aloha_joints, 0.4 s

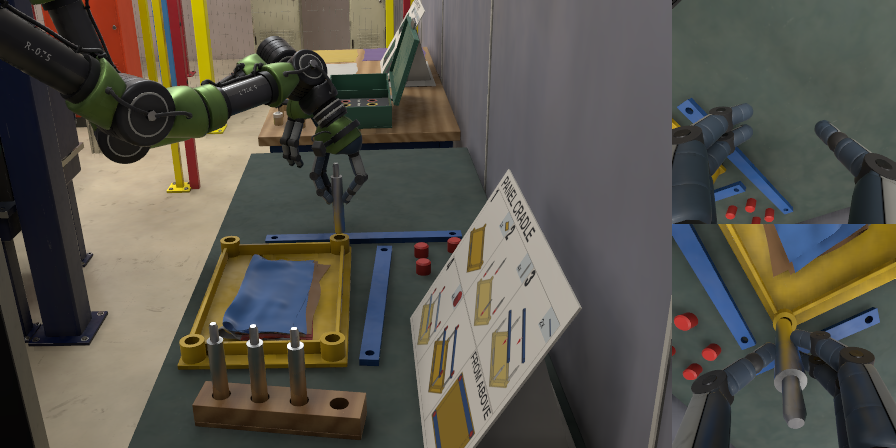R joints -47 43 52 -36 -80 -112, 574 211 132, -3 0 -100, -94 34 2, 11, tips 0 -14 145, 12 15 147, -12 13 146. L joints 26 7 108 -19 -79 -152, 490 456 132, 0 -1 -100, 56 83 -1, 60, tips 0 39 145, 12 -38 146, -12 -38 147. Torso joints 717. Base. Camera 671 -1145 668, -7 91 -40, 100 6 -4
[0.447, 0.114, 1.882, -0.332, -1.380, -2.657, 0.48, 0.000, 0.039, 0.145, 0.012, -0.038, 0.146, -0.012, -0.038, 0.147, -0.813, 0.744, 0.909, -0.625, -1.388, -1.956, 0.09, 0.000, -0.014, 0.145, 0.012, 0.015, 0.147, -0.012, 0.013, 0.146, 0.717, 0.000, 0.000, 0.000]

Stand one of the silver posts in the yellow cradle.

[0.447, 0.113, 1.882, -0.332, -1.380, -2.658, 0.48, 0.000, 0.040, 0.146, 0.012, -0.039, 0.146, -0.012, -0.039, 0.147, -0.806, 0.758, 0.873, -0.605, -1.376, -1.953, 0.00, 0.000, -0.001, 0.140, 0.012, 0.000, 0.141, -0.012, 0.002, 0.142, 0.717, 0.000, 0.000, 0.000]
